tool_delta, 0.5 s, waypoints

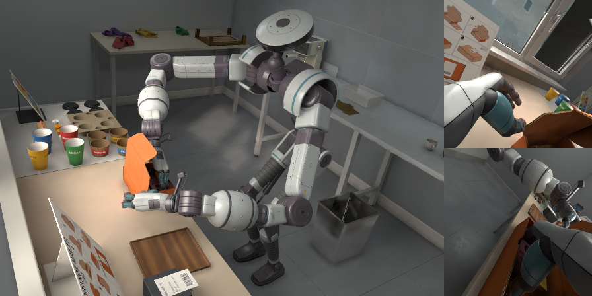R -183 1015 1437, -20 97 -14, 52 -2 -85, 119, tips 21 -13 152, 30 129 153, 5 128 154. L -226 918 1230, -47 42 78, 86 0 52, 34, tips 21 -31 153, 30 -85 154, 6 -85 154. Base. Camera 1784, 5 48 87, 99 -11 0

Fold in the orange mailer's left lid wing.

R503498509502500500487t503507502i502487504m500500500 L502544528497500501501t500499500m500500500 B500500500
